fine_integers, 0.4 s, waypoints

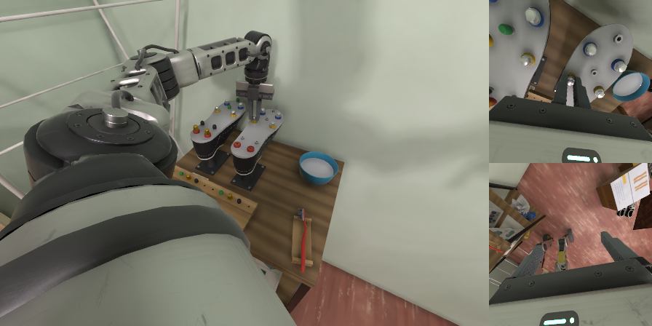R 379 -270 263, 0 0 -100, 0 -100 0, 110. L 427 554 177, 0 0 -100, 70 -72 0, 12. Base. Head 58 44. Camera 84 70 530, 38 61 -70, 85 -53 0
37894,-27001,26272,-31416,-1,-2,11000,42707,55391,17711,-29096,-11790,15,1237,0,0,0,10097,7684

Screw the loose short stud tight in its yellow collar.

37894,-27024,26259,-31413,-1,-1,11000,42700,55392,17816,-30530,-7309,11,2737,-22,6,-1,10103,7681
